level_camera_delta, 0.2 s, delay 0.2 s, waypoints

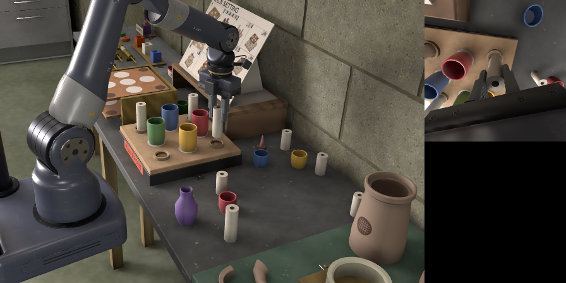R 35 617 1243, -1 100 0, 77 0 -64, 28. Base. Camera 760, 1 49 87, 100 -3 0

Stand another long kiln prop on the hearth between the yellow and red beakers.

R500503500501500499496 B500500500
